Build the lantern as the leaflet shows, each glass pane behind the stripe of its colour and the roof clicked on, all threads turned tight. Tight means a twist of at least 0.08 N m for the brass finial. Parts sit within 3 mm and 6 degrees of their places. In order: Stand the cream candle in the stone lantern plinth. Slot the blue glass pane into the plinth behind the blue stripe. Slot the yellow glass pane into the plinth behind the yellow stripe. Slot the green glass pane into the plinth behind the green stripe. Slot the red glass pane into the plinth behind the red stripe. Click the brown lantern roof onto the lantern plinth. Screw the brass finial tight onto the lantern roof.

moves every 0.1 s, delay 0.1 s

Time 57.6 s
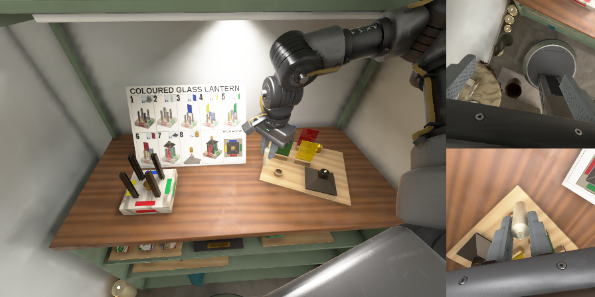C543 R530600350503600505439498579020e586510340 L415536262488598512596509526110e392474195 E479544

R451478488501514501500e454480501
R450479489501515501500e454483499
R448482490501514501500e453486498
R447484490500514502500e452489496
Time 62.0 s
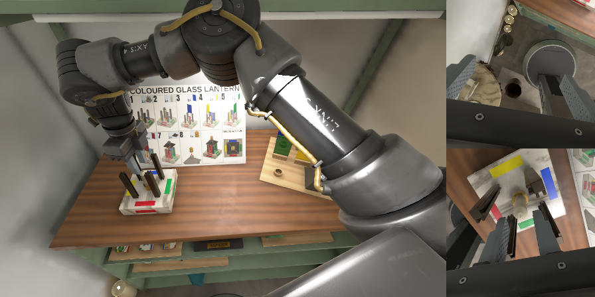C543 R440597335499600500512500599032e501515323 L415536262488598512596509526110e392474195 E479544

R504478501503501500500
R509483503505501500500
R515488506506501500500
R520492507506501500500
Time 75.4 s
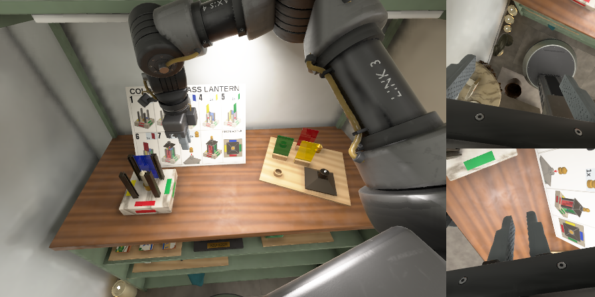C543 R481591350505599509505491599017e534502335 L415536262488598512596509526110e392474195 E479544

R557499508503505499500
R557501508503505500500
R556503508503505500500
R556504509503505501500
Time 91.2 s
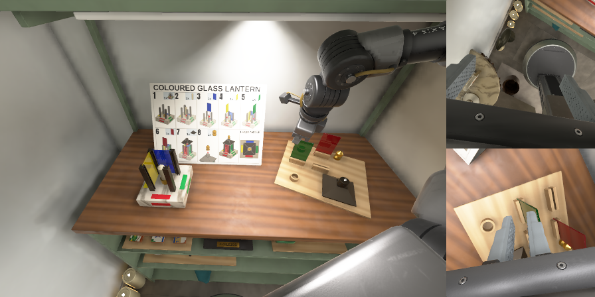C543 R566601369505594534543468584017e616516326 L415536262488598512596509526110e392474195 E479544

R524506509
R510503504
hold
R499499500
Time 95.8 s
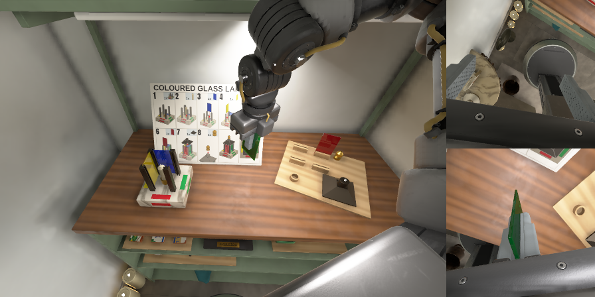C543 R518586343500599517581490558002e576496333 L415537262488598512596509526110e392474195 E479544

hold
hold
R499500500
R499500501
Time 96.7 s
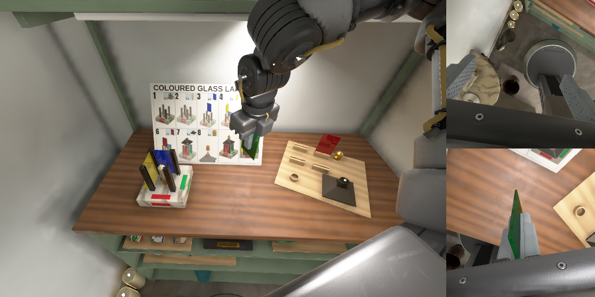C543 R518586343500599517581490558002e576496334 L415537262488598512596509526110e392474195 E479544

R501500500 B500500463
R502500500 L502500501 B500500452
R503500500 B500500453
B500500465
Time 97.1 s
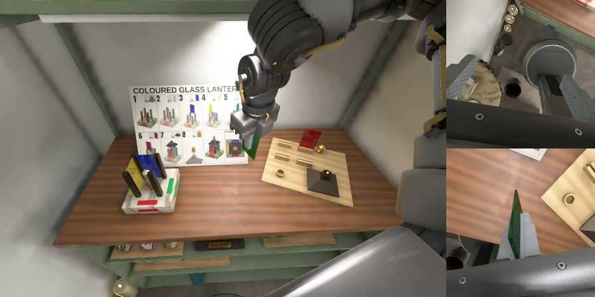C543 R518586343500599517581490558002e576496333 L415537262488598512596509526110e392474195 E479544

B500500484
R497499499 L497500498
hold
hold
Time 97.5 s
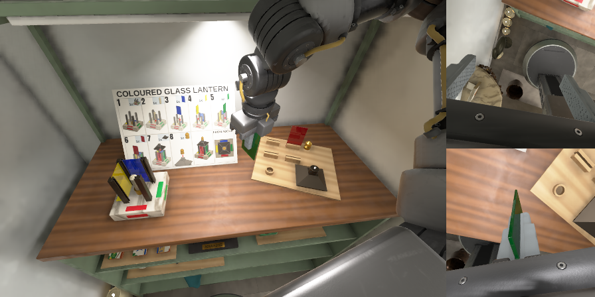C543 R518586343500599517581490558002e576496333 L415537262488598512596509526110e392474196 E479544

hold
hold
hold
hold
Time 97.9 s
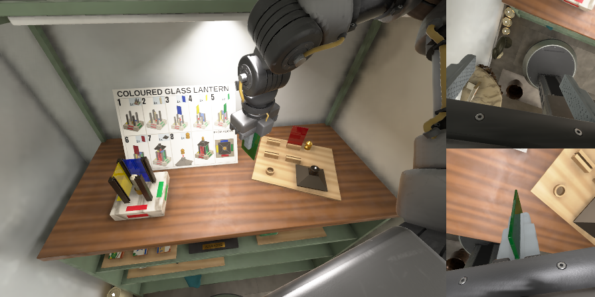C543 R518586343500599517581490558002e576496333 L415537262488598512596509526110e392474195 E479544

R496499499
R483499497499503501500
R466499495498507501500
R451499494498510501500
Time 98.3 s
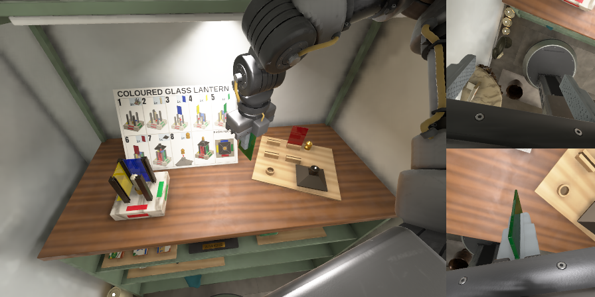C543 R511586342500599515583492554002e569496334 L415536262487598512596509526110e392474195 E479544

R443499492498511502500
R439499491497512502500e445499498
R440499491497512502500
R442499492498512502500
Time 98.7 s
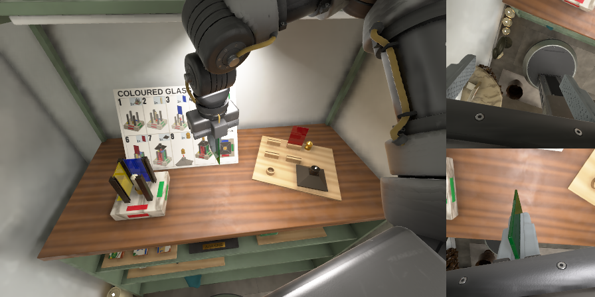C543 R488585339501599512591495540002e547495333 L415537262488598512596509526110e392474196 E479544

R442499492499511503500
R442498492499512502500
R441498492499512502500
R440498491499512502500e446508479
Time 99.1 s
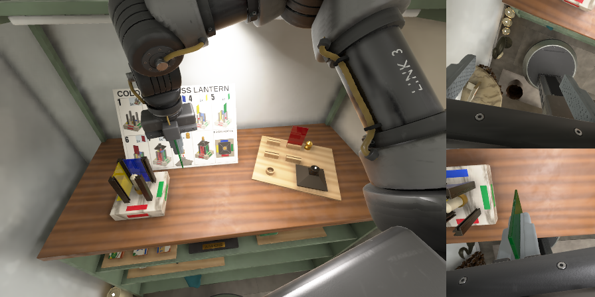C543 R464585335500600509597498524002e525499328 L415536262488598512596509526110e392474195 E479544

R442499491499511502500
R452500493499508502500
R464502495
R480501498500501501500
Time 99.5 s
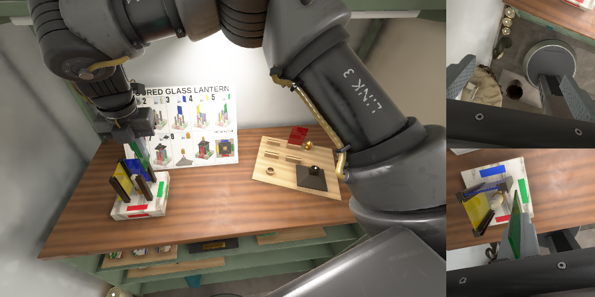C543 R443585331499600508599500513002e507503319 L415537262488598512596509526110e392474196 E479544

hold
hold
hold
hold
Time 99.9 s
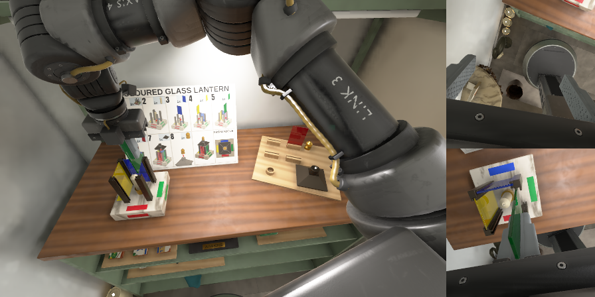C543 R442585331499600508599500513002e505504318 L415537262488598512596509526110e392474195 E479544

hold
R501504500500501500500
R502507501
R502507499
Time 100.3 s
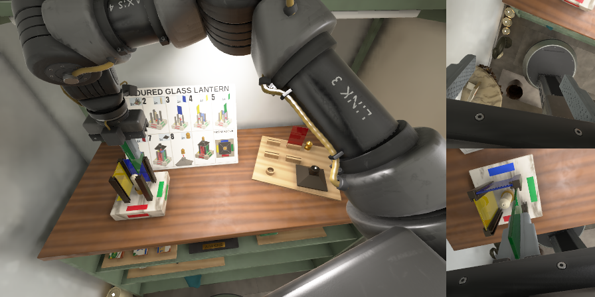C543 R443587331499600508599500512002e505505319 L415537262488598512596509526110e392474196 E479544

R501506498
R500506499499500500500
R500506501497500499500
R500504501
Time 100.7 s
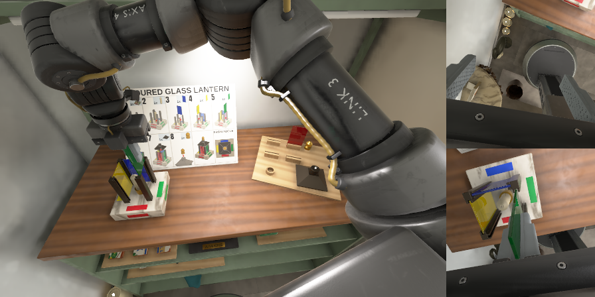C543 R443589331499600506599500512002e505506320 L415537262488598512596509526110e392474196 E479544

R500502501499500500500
hold
hold
hold
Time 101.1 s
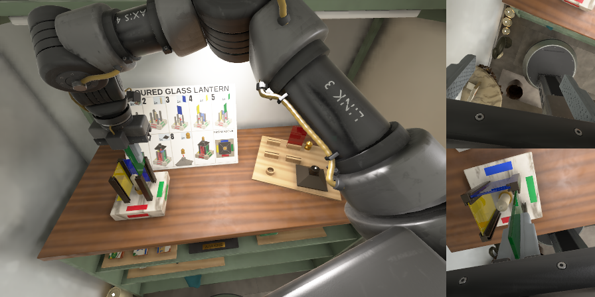C543 R443590331499600505599500512002e505507320 L415537262488598512596509526110e392474196 E479544

hold
hold
R501499499
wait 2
R500500500
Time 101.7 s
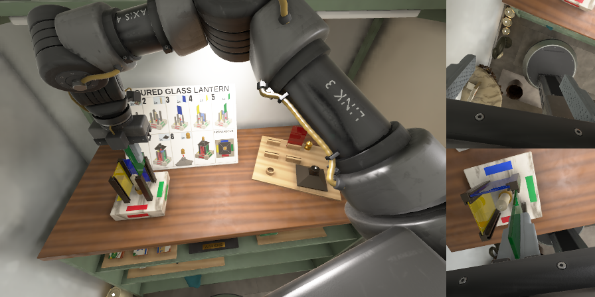C543 R443589331499600505599500512002e505507321 L415537262488598512596509526110e392474196 E479544

hold
R500502500
R500511501497500500500
R500523502495500499500
R500537501
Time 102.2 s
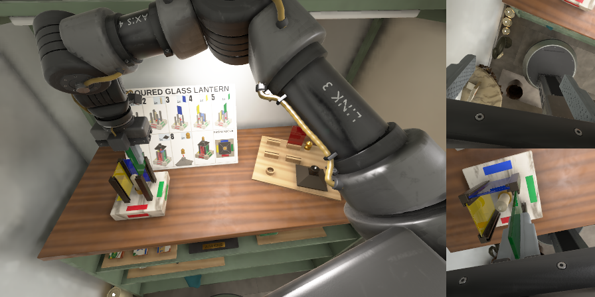C543 R443594332500600502599500512002e504510323 L415537262488598512596509526110e392474196 E479544

R500544501
R501545500
R501539500
R501528500
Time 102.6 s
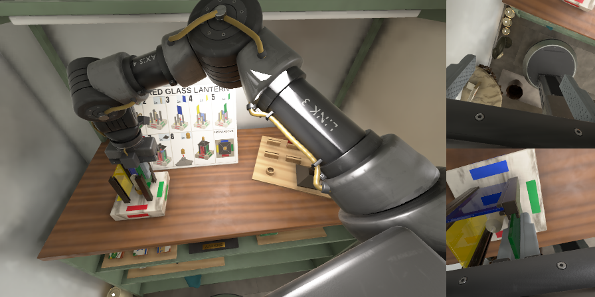C543 R443611332500600501599499512002e502521327 L415537262488598512596509526110e392474195 E479544

R500518500
R500508500
hold
R500502499
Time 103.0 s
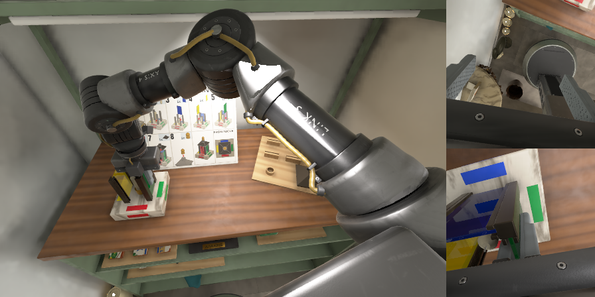C543 R443616332500600501599500512002e501524328 L415537262488598512596509526110e392474196 E479544

hold
hold
R500502499500500500515
hold
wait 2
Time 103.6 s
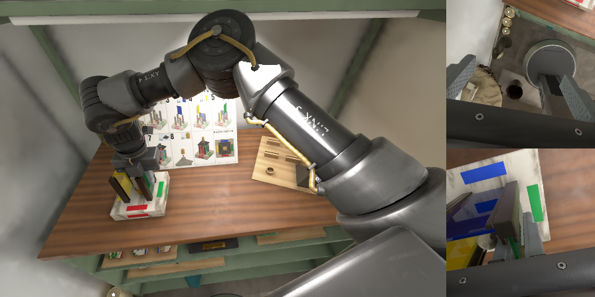C543 R443616332500600501599500512017e501525328 L415537262488598512596509526110e392474196 E479544

hold
hold
R501490500e501491497
R500475500e504480494
R500462500
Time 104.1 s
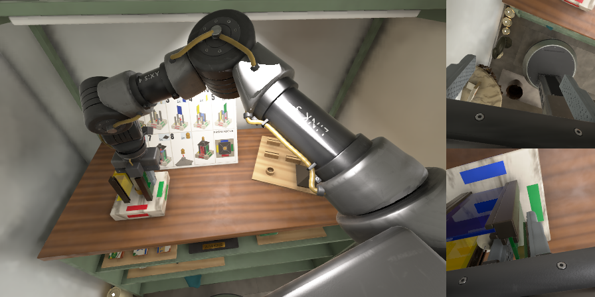C543 R443614332500600501599500512017e502521327 L415537262488598512596509526110e392474195 E479544

R500458500
R501464500
R500473500
R502482501501499500500
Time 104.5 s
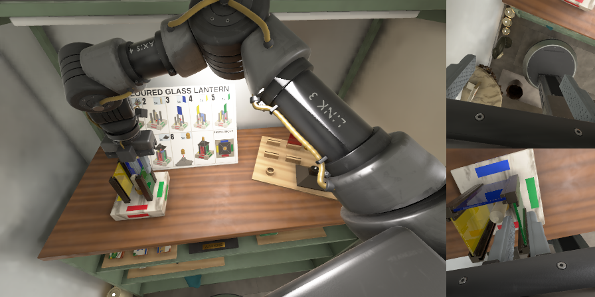C543 R443599332500600501599500512017e504512324 L415537262488598512596509526110e392474196 E479544

R504487502503499500500
R509489504504498500500
R512492505504497500500
R515494506504496500500
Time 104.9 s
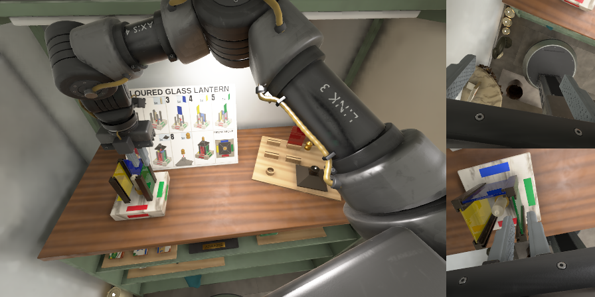C543 R446593333500600506599499515017e507508323 L415537262488598512596509526110e392474196 E479544

R517497507503496500500
R524498510504494500500
R535498514506491500500
R546498518507488499500e540484512
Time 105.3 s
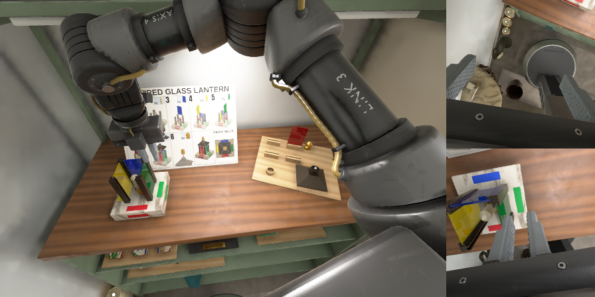C543 R454592336499599511598499521017e517504328 L415537262488598512596509526110e392474196 E479544

R552498521508487499500
R555497522508487498500
R556497522507486498500
R555498522506486498500
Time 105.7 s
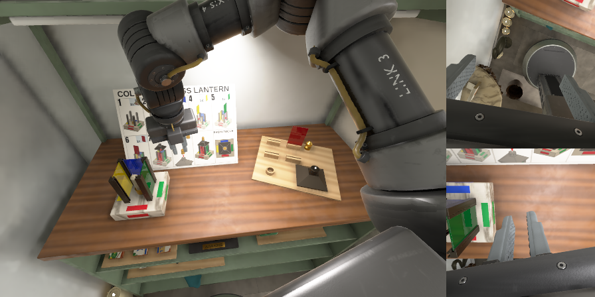C543 R474591345497598522592494539017e536499333 L415537262488598512596509526110e392474196 E479544

R555499522506486498500e553494506
R556500523506487498500e554496504
R555501522505487498500e555501504
R555503523505487498500e558506504
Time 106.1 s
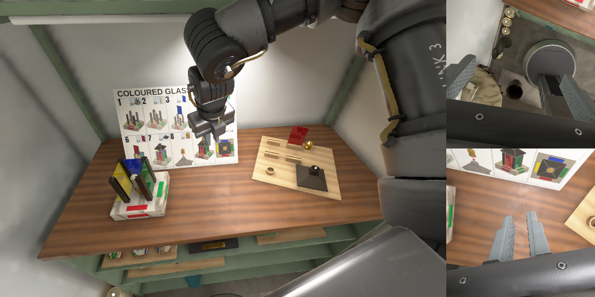C543 R497591355494596529583488555017e559497336 L415537262488598512596509526110e392474195 E479544

R554505523504487498500e559510501
R554506523504487498500e563519502
R554506523505486498500e566527501
R555507523505486498500
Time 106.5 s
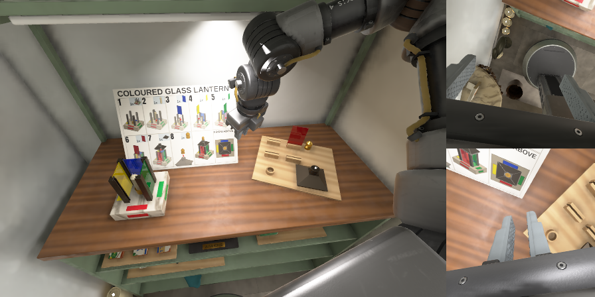C543 R519593365490594533571483569017e584504337 L415537262488598512596509526110e392474195 E479544

R555508523505487498500e564533491
R554508522505487498500e562537487
R554509522505487497500
R553509522504486496500
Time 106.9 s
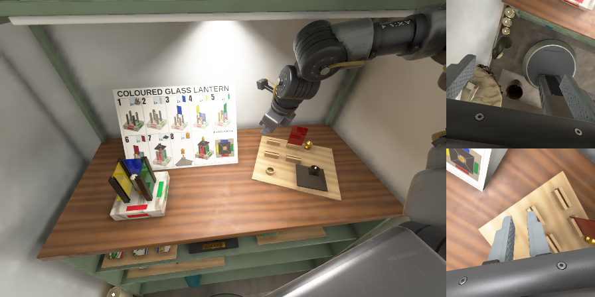C543 R541596374486592537556476580017e610519332 L415536262488598512596509526110e392474195 E479544

R554511522503486495500
R553511523502487494500e534531483
R552511526500488493500
R544509525499491493500
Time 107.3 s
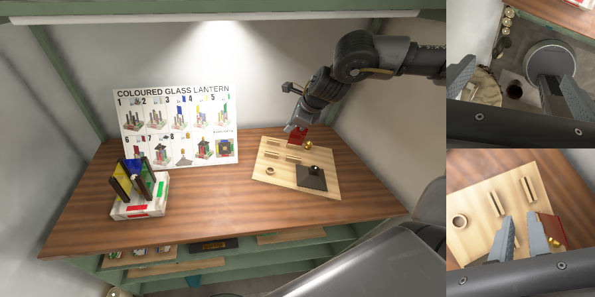C543 R565601386485592537536470588017e624531326 L415537262488598512596509526110e392474196 E479544

R533507522499495495500
R520503515499498497500
R509501507
hold
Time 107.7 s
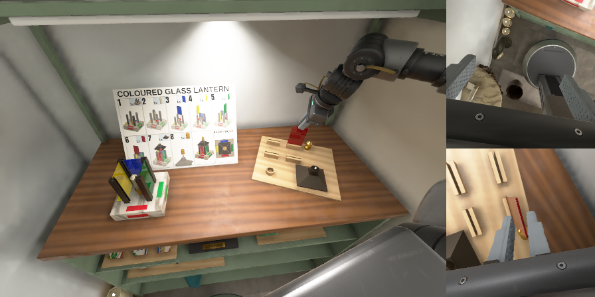C543 R574603392488593535530470591017e625533325 L415537262488598512596509526110e392474195 E479544

hold
R499499500
hold
hold
hold
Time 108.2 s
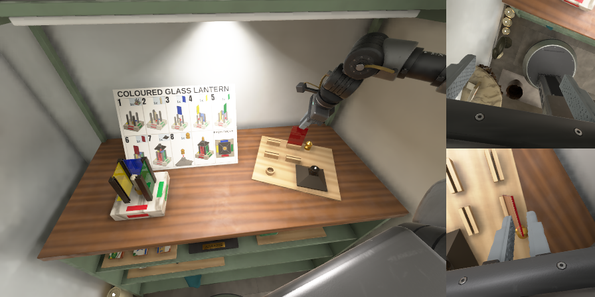C543 R575603392488593535530470590017e625533325 L415537262488598512596509526110e392474196 E479544

R499499500
hold
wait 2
R499508500495500498500
R499517500490500497500
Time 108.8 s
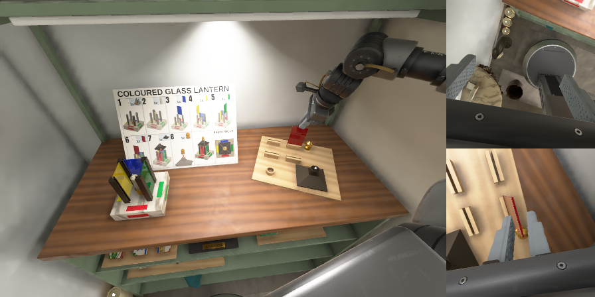C543 R574604392489594533530471591017e624532327 L415537262488598512596509526110e392474196 E479544

R499524500485499495500
R500527500483499495500
R500528500482500494500
R500528500483500494500e459501528
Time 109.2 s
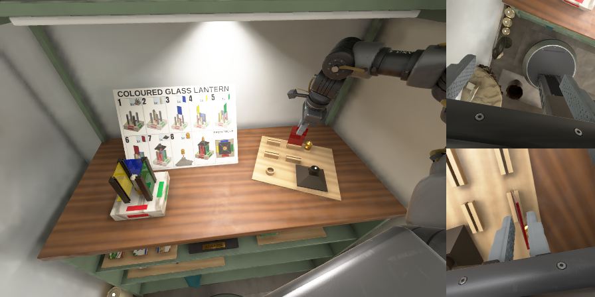C543 R574614392496599511528491596017e612531336 L415537262488598512596509526110e392474195 E479544

R499527500489500496500e470505520
R500525500495500498500
R501516499
R501506499
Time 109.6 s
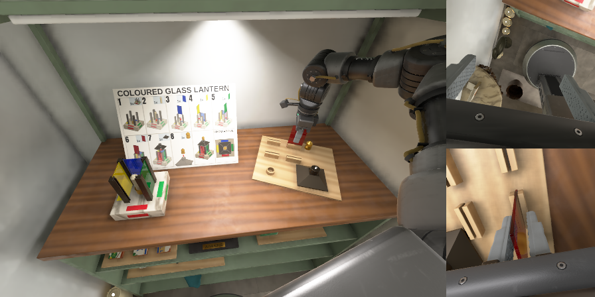C543 R574624392500600500528500596017e603534342 L415536262488598512596509526110e392474195 E479544

hold
R499500500500500500500
hold
hold
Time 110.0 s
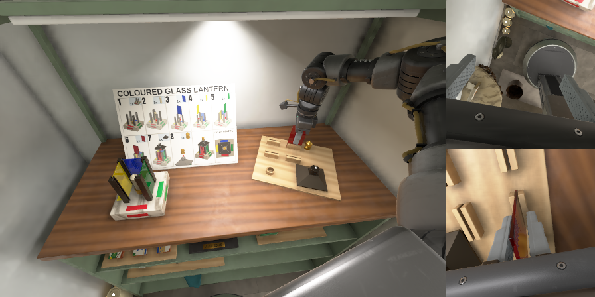C543 R574624392500600500528500596017e603534342 L415536262488598512596509526110e392474195 E479544

R500500500500500500483
hold
hold
hold
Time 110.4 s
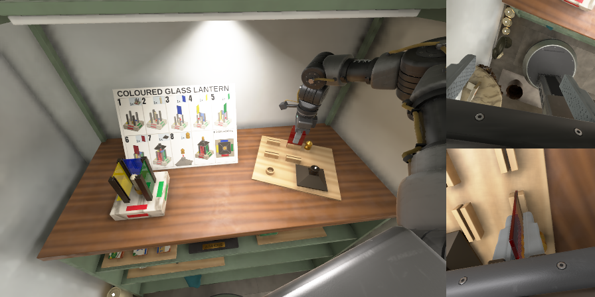C543 R574624392500600500528500596002e603534342 L415536262488598512596509526110e392474195 E479544

hold
hold
R500494500
R500484500
R499477499
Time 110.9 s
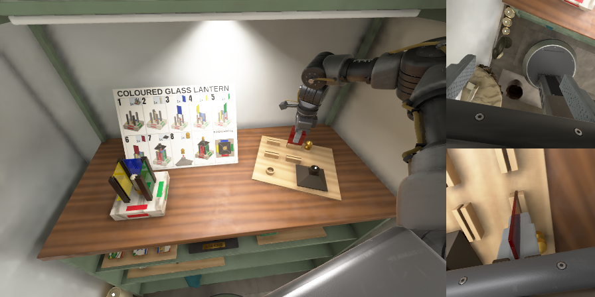C543 R574623392500600500528500596002e603533341 L415536262488598512596509526110e392474195 E479544

R496477496501500500500
R491482493502499501500
R487488491503499501500
R483492488503499501500
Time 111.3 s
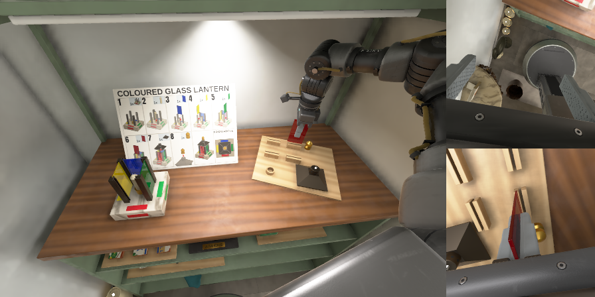C543 R571614390499600503527497596002e605529339 L415536262488598512596509526110e392474196 E479544

R478493485503498500500
R470493480503497500500
R461493474503496501500
R455492470503496501500e489490503
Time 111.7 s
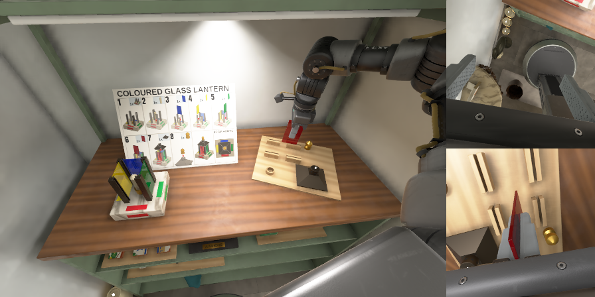C543 R561612383499600507524493597002e605527339 L415536262488598512596509526110e392474195 E479544

R453492469503496501500e483487505
R451491470503496501500
R450489471502496500500
R450487473502496500500
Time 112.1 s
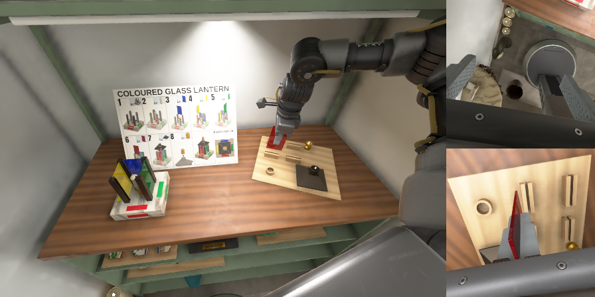C543 R542608371497599512518489598002e597522341 L415537262488598512596509526110e392474196 E479544

R450486474501495500500
R450485475500495501500e459481506
R450484476499496500500
R450483477499496500500
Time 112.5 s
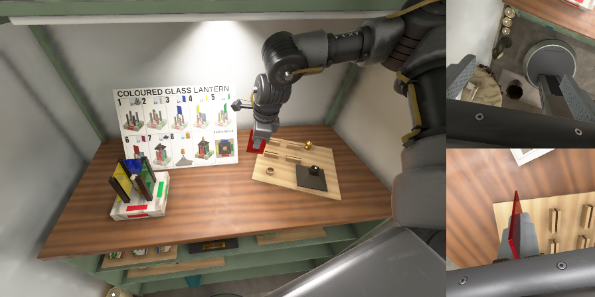C543 R522603360496599513512487598002e580515344 L415537262488598512596509526110e392474196 E479544

R448482478498495501500
R448483479498495501500
R449484479498496501500
R449485478498496501500e453486493
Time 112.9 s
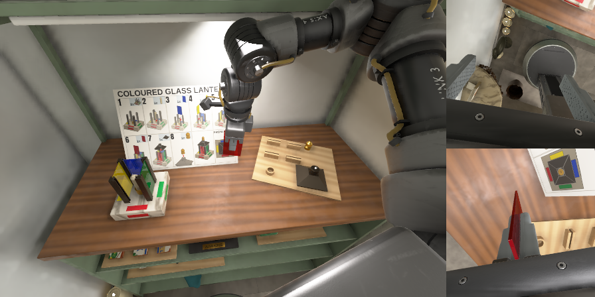C543 R502596351496599511506489599002e561509343 L415537262488598512596509526110e392474196 E479544

R448485478498495501500
R448486478498495501500
R448487478498496501500
R448488478498496501500
